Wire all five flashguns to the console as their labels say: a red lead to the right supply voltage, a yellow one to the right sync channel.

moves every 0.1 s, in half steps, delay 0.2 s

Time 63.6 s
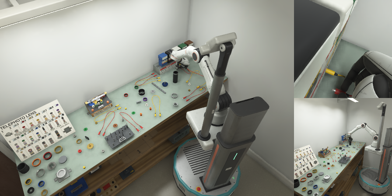C545 R568818667488598516588503547000t525553655i526579657m509564589r485561579l469559572e583707554

R490498514500500500500t501511495i502489494
R493496512
R494496509t500508496i501492496
R494498506t500505498i500495498
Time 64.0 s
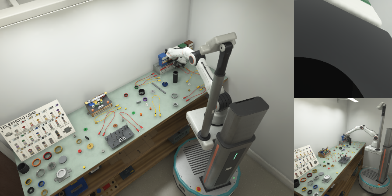C545 R565818671490599514590503544000t525553655i527578657m509564589r485561579l469559572e581712556

R496500505
R498498504t501506497i501494497
R498496504t501507497i501493496
Rt502508496i502492495
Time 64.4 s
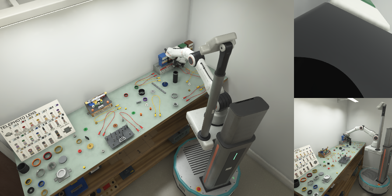C545 R564818672490599514590503544000t524553655i526579657m509564589r485561579l469559572e580714557

Rt502509496i502491495
Rt503510495i502490494
Rt503513493i502487492l500500501
R499496503t504520489i504481488m500500501r500500501
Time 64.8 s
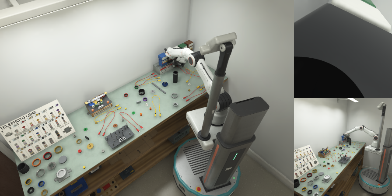C545 R564818673490599514590503544000t524553655i526578657m509564589r485561579l469559572e580714557

R498496504t504522488i504479487
R497496507i505479487l501500500
R497496507r500500499
R496496508t505522488m500500499
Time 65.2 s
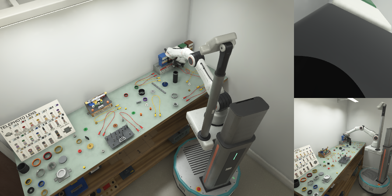C545 R563818673490599514590503544000t523554654i526578657m509564590r485561580l468559573e580715557

R494496509
R494496509
R493496512
R493496512
